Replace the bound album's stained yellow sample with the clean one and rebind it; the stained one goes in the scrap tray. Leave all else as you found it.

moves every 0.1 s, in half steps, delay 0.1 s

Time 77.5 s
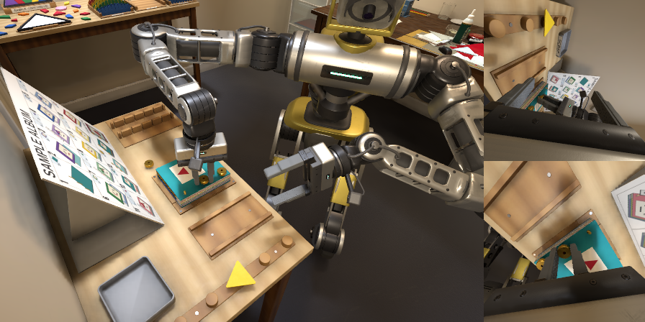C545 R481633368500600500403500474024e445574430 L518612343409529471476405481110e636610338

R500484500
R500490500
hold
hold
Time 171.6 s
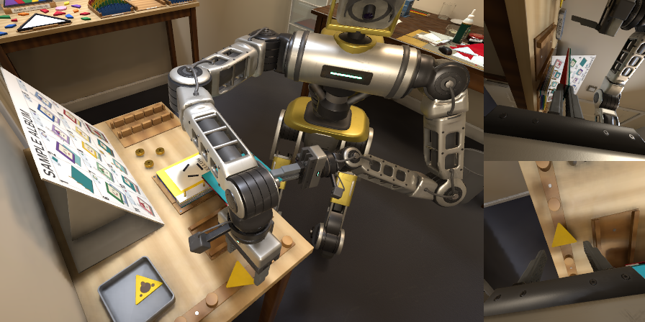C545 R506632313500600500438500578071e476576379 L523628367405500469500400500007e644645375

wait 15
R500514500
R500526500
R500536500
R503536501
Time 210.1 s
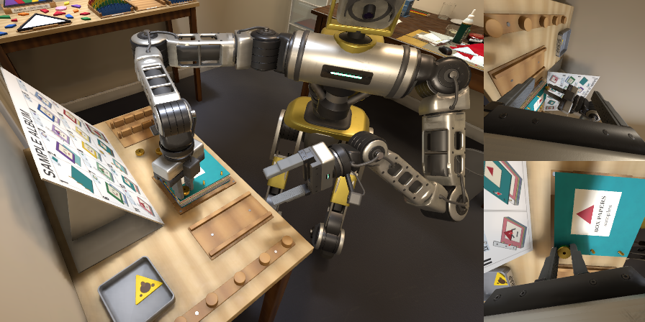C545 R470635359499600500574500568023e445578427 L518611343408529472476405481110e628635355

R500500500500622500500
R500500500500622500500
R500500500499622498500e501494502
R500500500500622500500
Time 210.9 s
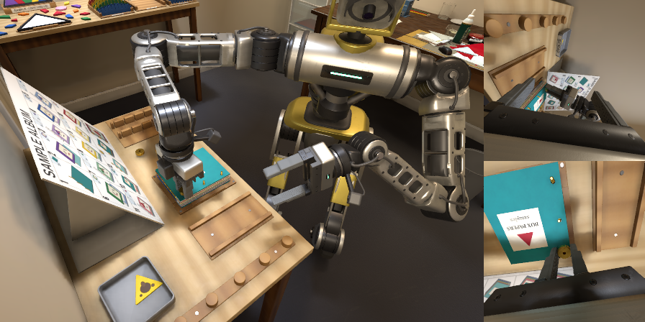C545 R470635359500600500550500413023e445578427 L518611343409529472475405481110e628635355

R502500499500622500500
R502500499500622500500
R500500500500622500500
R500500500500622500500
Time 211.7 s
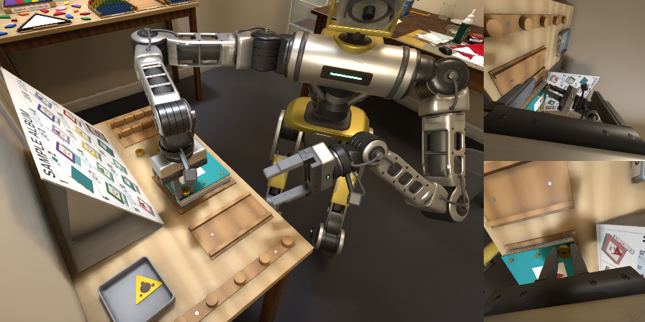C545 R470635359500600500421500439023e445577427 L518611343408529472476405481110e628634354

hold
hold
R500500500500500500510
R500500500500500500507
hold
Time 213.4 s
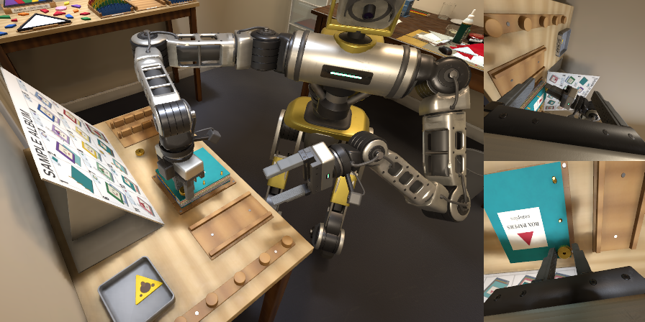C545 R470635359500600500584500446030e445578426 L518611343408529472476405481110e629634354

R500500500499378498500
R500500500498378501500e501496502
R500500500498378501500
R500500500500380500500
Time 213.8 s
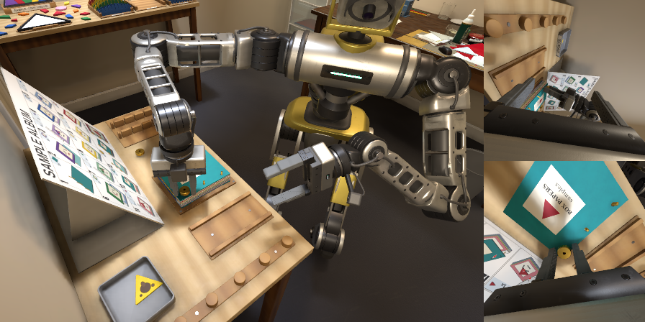C545 R470635359500600500595500532030e445578427 L518611343409529472475405481110e628634354

R498500501500380500500
R500500500500378500500
R500500500500378500500e501496497
R500500500500378500500
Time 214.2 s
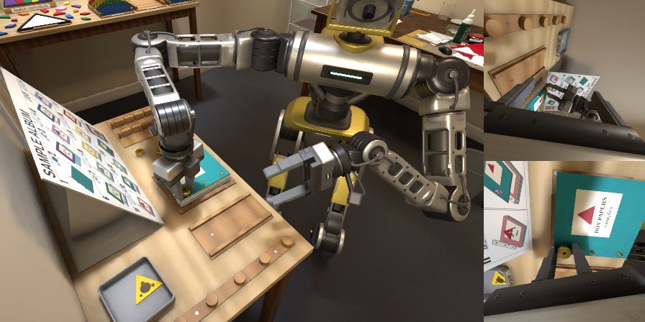C545 R470635359500600500535500594030e445578427 L518611343408529472476405481110e628634354

R500500500500378500500
R500500500500378500500
R500500500500378500500
R500500500500378500500e501494502
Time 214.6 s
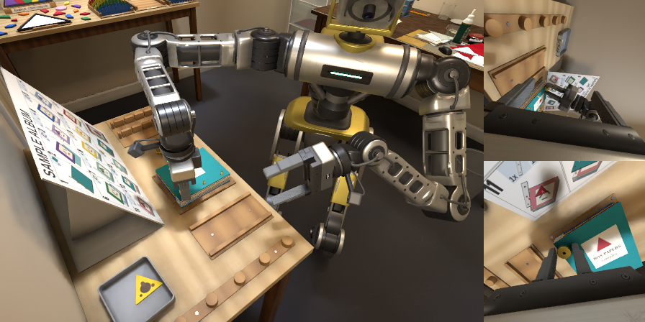C545 R470635359500600500449500586030e445579427 L518611343408529472476405481110e628634354

R500500500500378500500
R500498500500378500500
R500500500500378500500
R500500500500386500470
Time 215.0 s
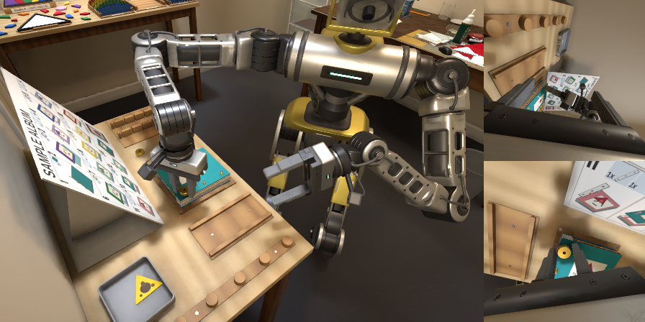C545 R470635359500600500401500513030e445578427 L518611343409529472475405481110e628635354

R500500500500428500500
R500500500500474500500
R500500500500496500500
R500500500500508500500
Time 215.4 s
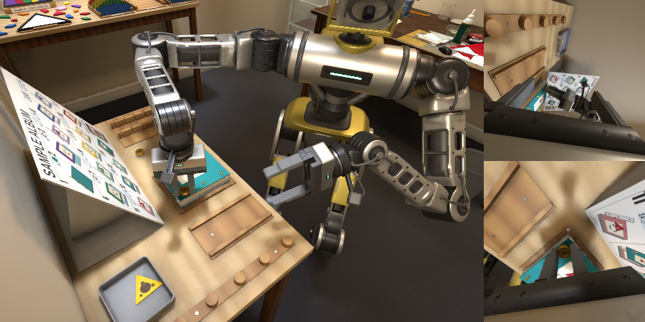C545 R470635359500600500402500481023e445579427 L518611343408529472476405481110e628635354

R500500500500550500500
R500500500500596500500e501494497
R500500500500618500500
R500500500500620500500
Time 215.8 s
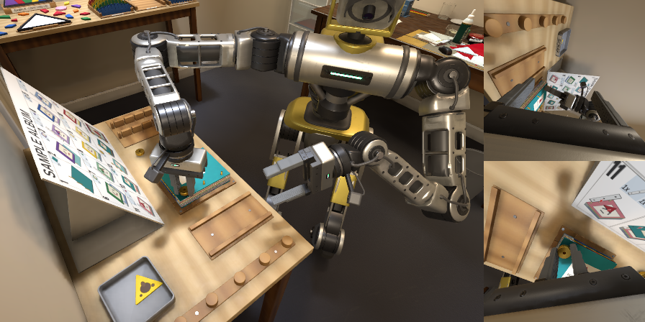C545 R470635359500600500407500538023e445578427 L518611343408529472476405481110e628634354

R500500500500622500500
R500500500500622500500e501496497
R500500500500622500500
R500500500500622500500
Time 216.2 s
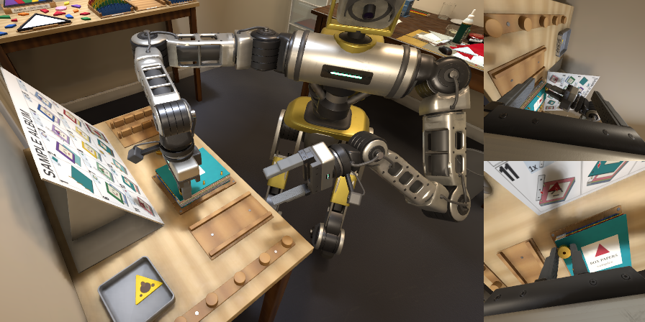C545 R470635359500600500471500596023e445578427 L518611343408529472476405481110e629634354

R500500500500622500500
R500500500500622500500
R500500500500622500500e501494502
R500500500500622500500
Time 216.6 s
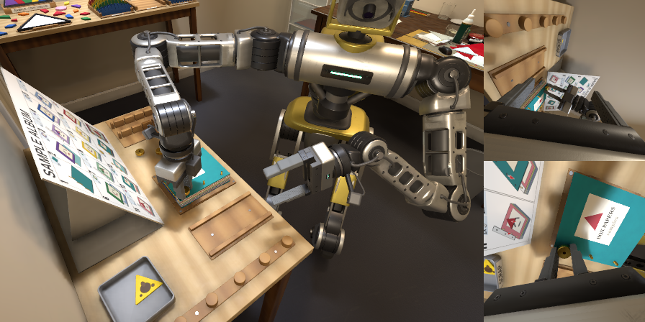C545 R470635359500600500557500582023e445578427 L518611343409529472475405481110e628634354

R500500500500622500500
R500500500500622500500
R500500500500622500500
R500500500500622500500e500498500
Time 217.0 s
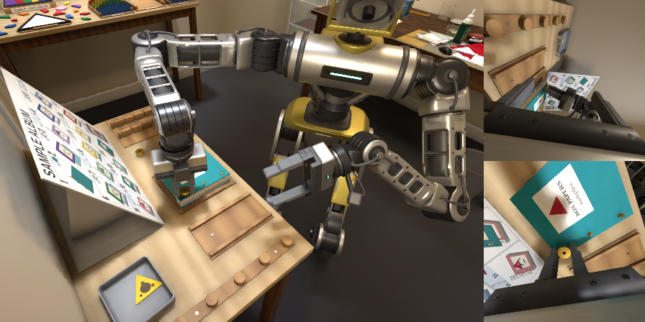C545 R470635359500600500600500507023e445578427 L518611343409529472475405481110e628635354

R500500500500622500500
R500500500500622500500
R500500500500624500500e499496504
R500500500500624500500
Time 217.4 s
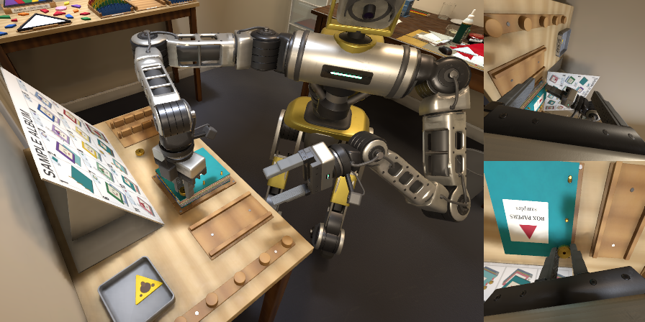C545 R470635359500600500567500426023e445578427 L518611343409529472475405481110e628634354

R500500500500622500500
R500500500500622500500
R500500500500622500500
R500500500500622500500e500498500
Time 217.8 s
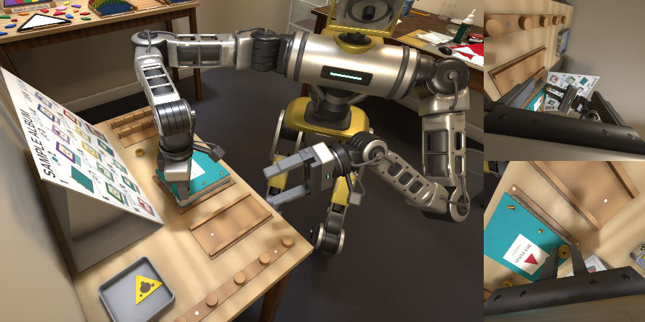C545 R470635359500600500484500401023e445578427 L518611343409529472475405481110e628635354

R500500500500622500500
R500500500500614500500
R500500500500572500500
R500500500500528500500
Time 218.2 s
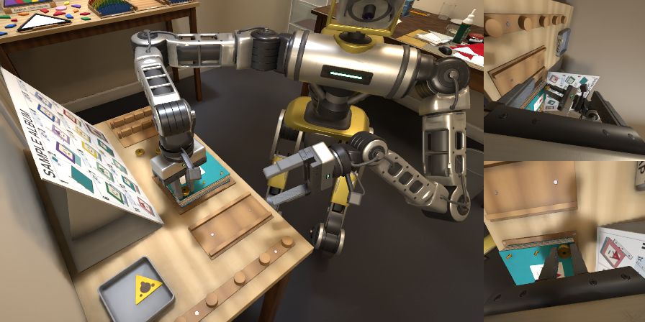C545 R470635359500600500421500438023e445578427 L518611343408529472476405481110e628634354

hold
hold
R500500500500498500510
R500500500500498500508
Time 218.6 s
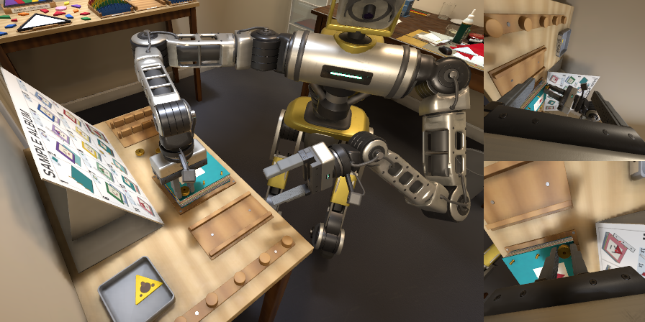C545 R470635359500600500420500440033e445578427 L518611343408529472476405481110e628634354

R500500500500500500500
hold
R500500500500492500500
R500500500500450500500e501494497
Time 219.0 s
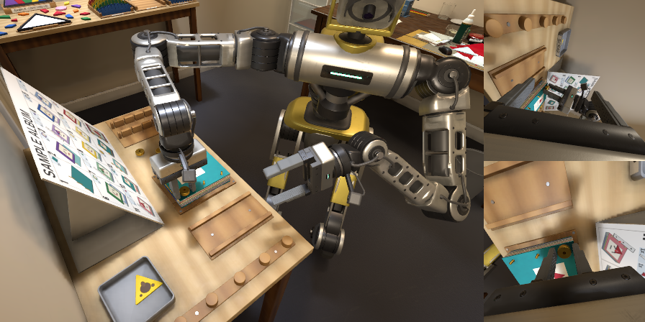C545 R470635359500600500421500438031e445578427 L518611343408529472476405481110e628634354

R500500500500406500500
R500500500500382500500
R500502500500378500500
R500500500500378500500
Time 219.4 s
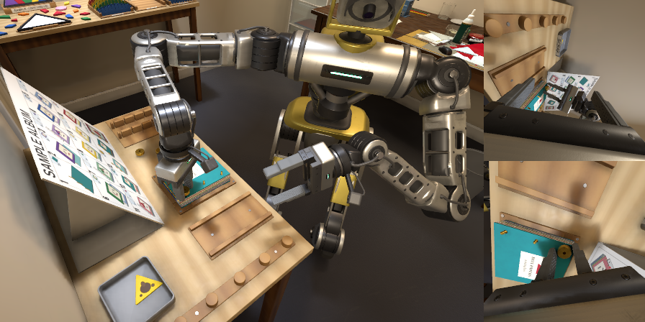C545 R470635359500600500487500401031e445578427 L518611343408529472476405481110e629634354

R500500500500378500500e499496504
R500500500500378500500
R500500500500378500500
R500500500500378500500
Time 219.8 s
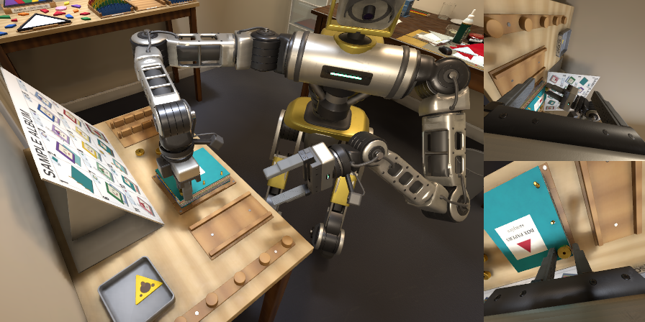C545 R470635359500600500569500428031e445578426 L518611343409529472475405481110e628634354

R500500500500378500500
R500500500499378498500e499496504
R500500500499378498500
R500498500500378500500
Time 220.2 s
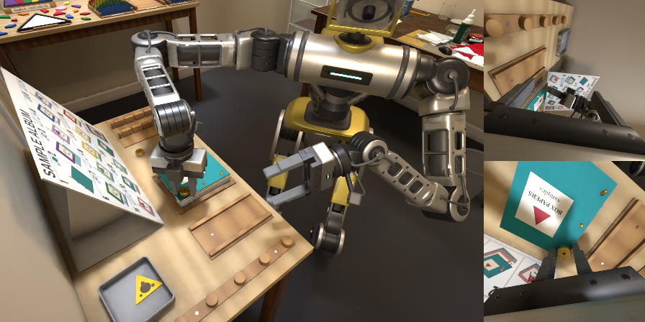C545 R470635359500600500600500509031e445578427 L518611343409529472475405481110e628635354

R500500500500378500500
R500500500500378500500
R500500500498378501500e499496504
R500500500500378500500
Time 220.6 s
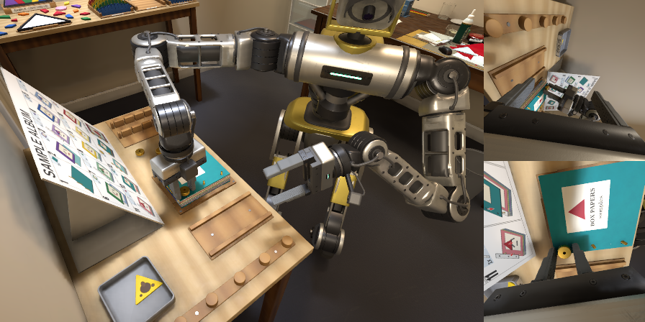C545 R470635359500600500555500584031e445578427 L518611343408529472476405481110e628634354

R500500500500378500500
R500502500500378500500
R500500500499378498500
R500500500500378500500e501496497
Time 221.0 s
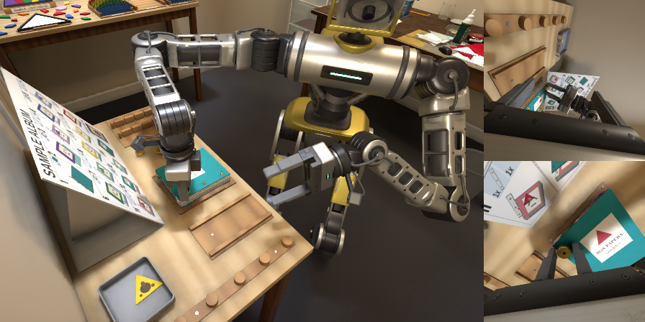C545 R470635359500600500469500595031e445579427 L518611343408529472476405481110e628634354

R500500500500378500500
R500500500500378500500
R500500500500378500500
R500500500500378500500
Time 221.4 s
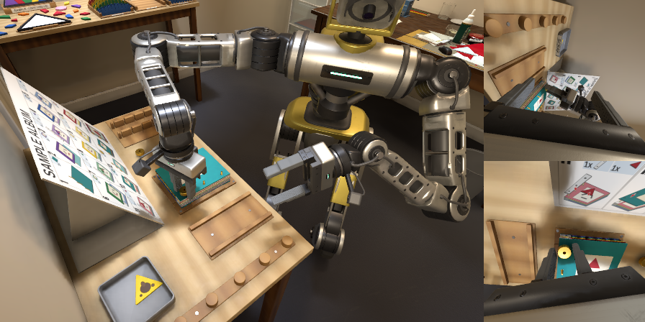C545 R470635359500600500406500535031e445579427 L518611343408529472476405481110e628634354

R500500500500386500469e501496497
R500500500500428500500
hold
R500500500500496500500
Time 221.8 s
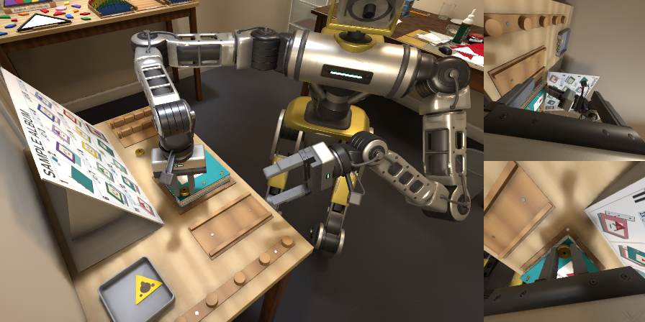C545 R470635359500600500402500481023e445578427 L518611343408529472476405481110e629634354

R500500500500508500500
R500500500500550500500
R500500500500596500500
R500500500500618500500
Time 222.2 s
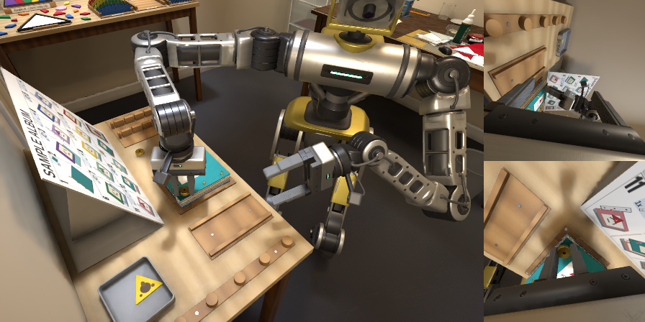C545 R470635359500600500404500527023e445579427 L518611343409529472475405481110e629634354

R500500500500620500500e501496502
R500500500500620500500
R500500500500622500500
R500500500500622500500
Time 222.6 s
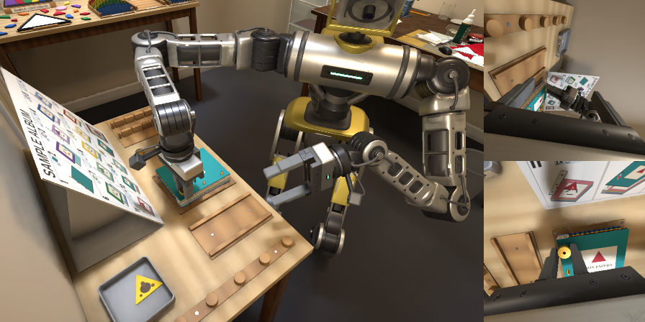C545 R470635359500600500451500587023e445578427 L518611343409529472475405481110e628634354

R500500500500622500500
R500500500502622499500e501494497
R498500501502622499500
R498500501500622500500
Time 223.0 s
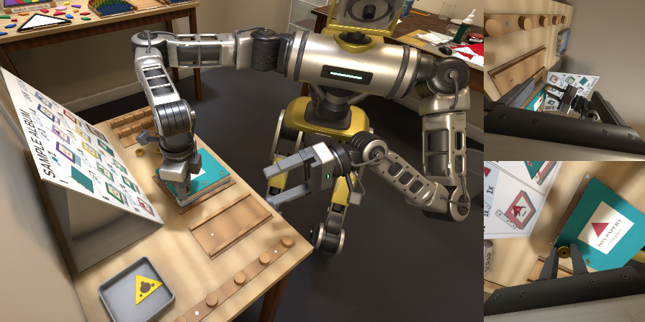C545 R470635359500600500537500593023e445578427 L518611343408529472476405481110e628634354

R498500501500622500500
R500500500502622499500
R500500500502622499500e501494497
R500500500500622500500
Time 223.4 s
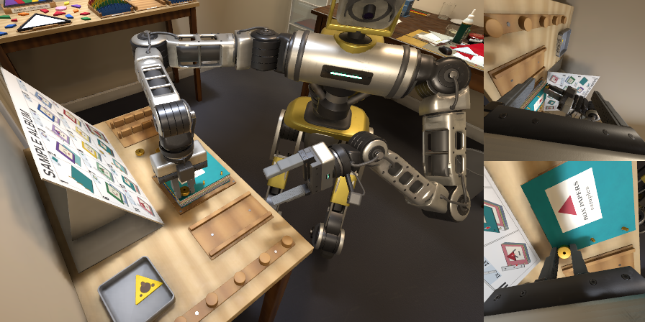C545 R470635359500600500596500529023e445578427 L518611343408529472476405481110e628634354

R500500500500622500500
R500500500500622500500
R500500500500622500500
R500500500500622500500e501496497
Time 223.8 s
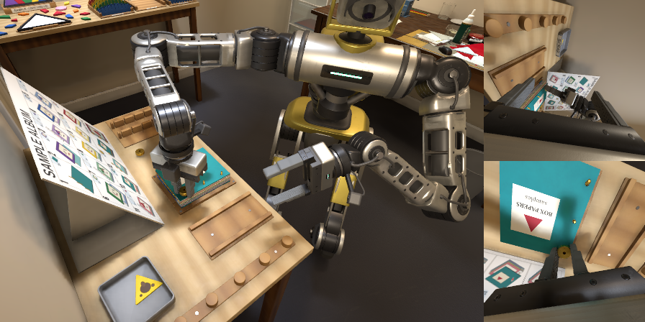C545 R470635359500600500583500444023e445578427 L518611343408529472476405481110e628634354

R500500500500622500500
R500500500500622500500
R500500500500622500500
R500500500500622500500
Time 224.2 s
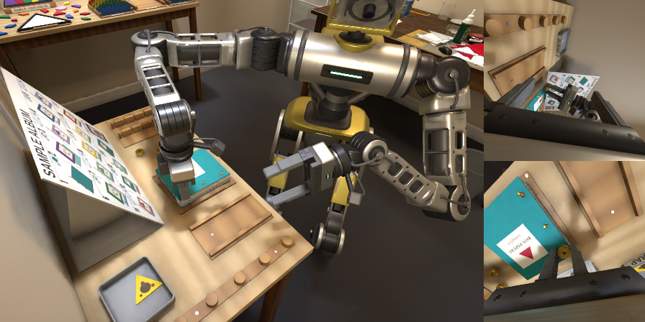C545 R470635359500600500508500400023e445578427 L518611343408529472476405481110e629634354

R500500500500622500500e501496497
R502500499500622500500
R502500499499614498500
R500500500499572498500
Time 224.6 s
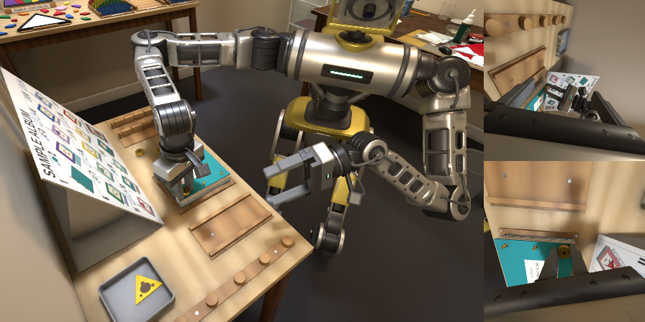C545 R470635359500600500424500435023e445578427 L518611343408529472476405481110e629634355

R500500500500528500500
hold
hold
R500500500500500500510
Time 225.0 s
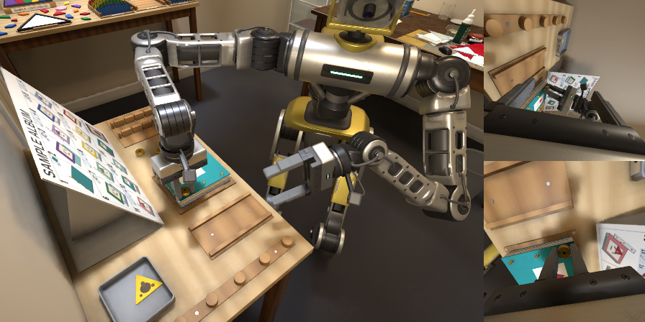C545 R470635359500600500420500440023e445578427 L518611343408529472475405481110e629634355

R500500500500500500507
hold
hold
R500500500500492500500
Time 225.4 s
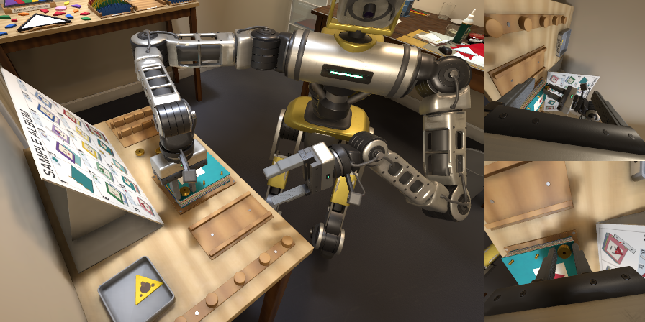C545 R470635359500600500421500439030e445578427 L518611343408529472476405481110e629634355

R500500500500450500500
R500500500500404500500e502494499
R500500500500382500500
R500498500500378500500
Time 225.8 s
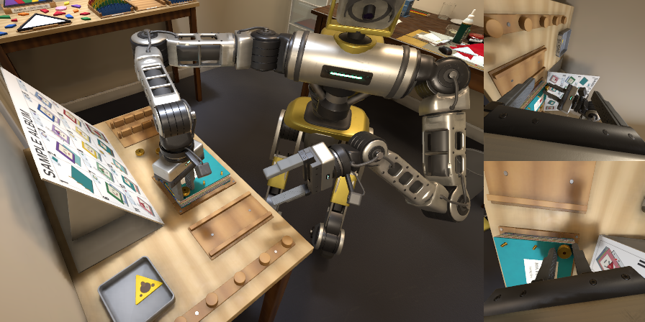C545 R470635359500600500466500406030e445578427 L518611343409529472475405481110e628635354

R500498500500378500500
R500500500500378500500
R500500500500378500500e500496500
R500502500500378500500
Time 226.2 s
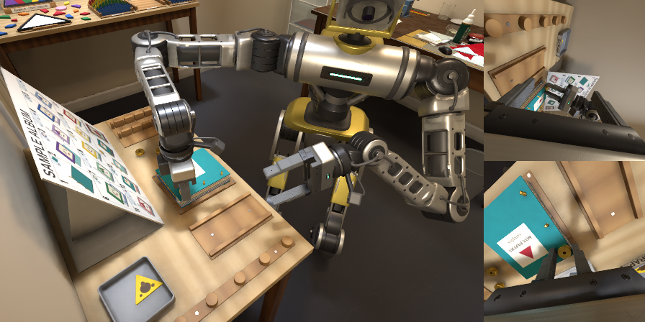C545 R470635359500600500553500415030e445578427 L518611343408529472476405481110e628635354

R500500500500378500500
R500502500500378500500
R500500500498378501500
R500500500500378500500e500498500
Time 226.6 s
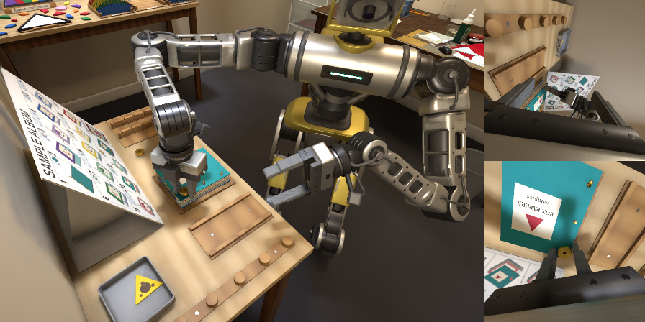C545 R470635359500600500599500488030e445579427 L518611343408529472476405481110e628634354

R500500500500378500500
R500500500500378500500
R500500500500378500500
R500500500500378500500e501496502
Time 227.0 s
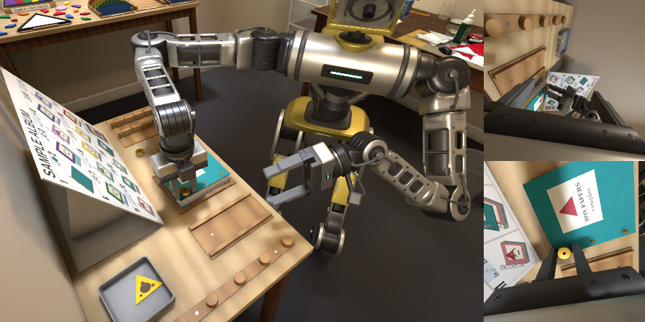C545 R470635359500600500571500570030e445579427 L518611343408529472476405481110e629634354

R500500500499378498500
R500498500499378498500
R500500500500378500500
R500500500501378502500
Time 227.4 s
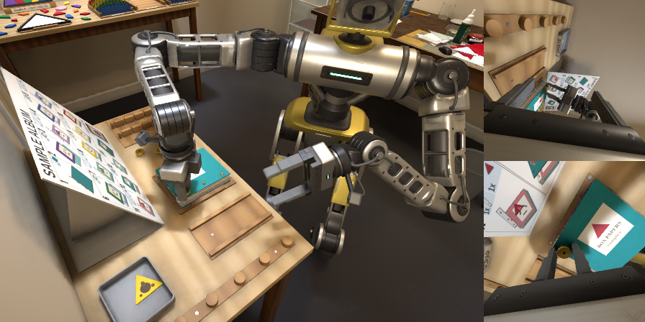C545 R470635359500600500490500599030e445579427 L518611343409529472475405481110e628635354

R500500500500378500500e500496500
R500500500500378500500
R500500500500378500500
R500500500500378500500
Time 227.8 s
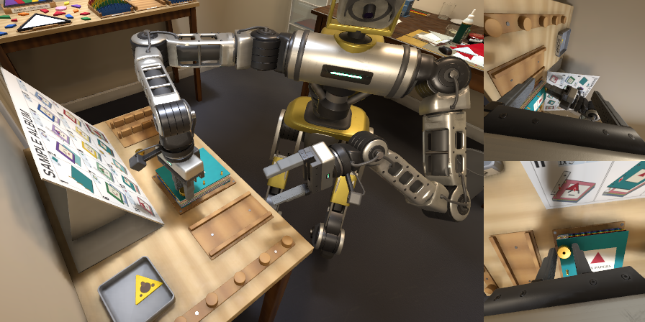C545 R470635359500600500416500554030e445578427 L518611343408529472476405481110e628634354

R500500500500378500500
R500500500500386500470e501494502
R500500500500428500500
R499500498500474500500
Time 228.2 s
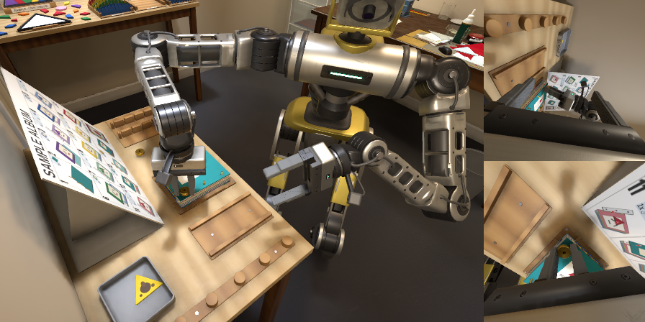C545 R470635359500600500402500482023e445578427 L518611343409529472475405481110e628635354

R500500500500496500500
R500500500500508500500
R500500500500550500500
R500500500500596500500
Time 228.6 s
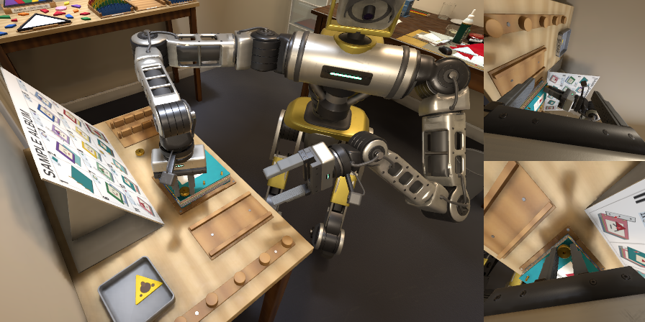C545 R470635359500600500400500495023e445578427 L518611343408529472476405481110e628634354

R500500500500618500500
R500500500500622500500
R498500501500622500500e501496497
R498500501500622500500
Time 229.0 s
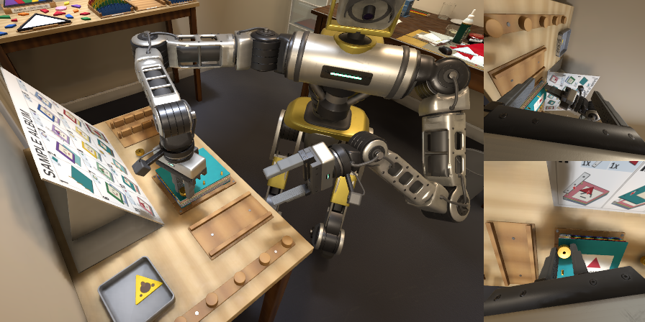C545 R471635359500600500432500573023e445578427 L518611343408529472476405481110e628634354

R498500501500622500500
R498500501500622500500
R498500501500622500500
R498500501500622500500e502494499
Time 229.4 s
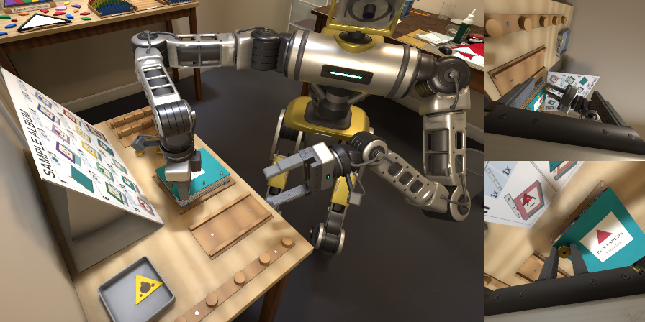C545 R470635359500600500515500599023e445579427 L518611343408529472476405481110e629634354

R500500500500622500500
R500500500502622499500
R500500500502622499500
R500500500500622500500
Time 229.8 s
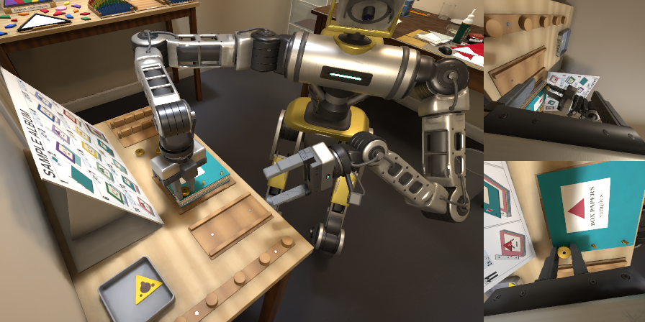C545 R470635359500600500586500550023e445578427 L518611343409529472475405481110e628635354

R500500500500622500500e500496500
R501500502500622500500
R501500502500622500500
R500500500500622500500
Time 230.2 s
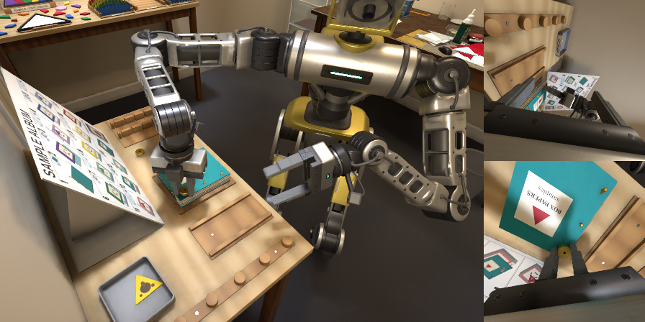C545 R470635359500600500593500464023e445578427 L518611343408529472476405481110e628634354

R500500500500622500500e501496497
R500500500500622500500
R502500499499622498500
R502500499499622498500
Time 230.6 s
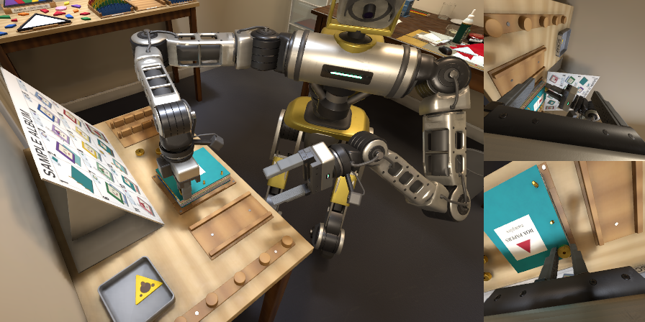C545 R470635359500600500530500405023e445578427 L518611343408529472476405481110e629634354

R500500500500622500500
R500500500500624500500e501492502
R499500498500624500500
R499500498500614500500
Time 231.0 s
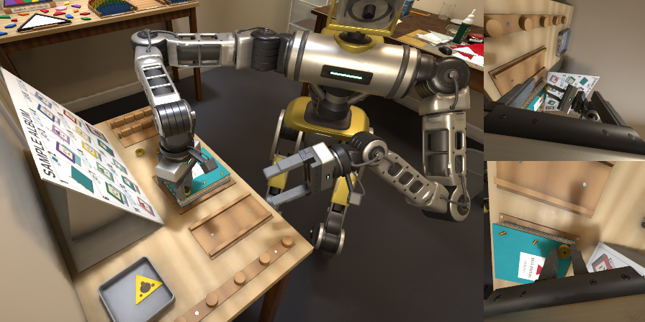C545 R470635359500600500444500417023e445577427 L518611343409529472475405481110e628635354

R500500500500572500500
hold
R500500500500504500500
hold
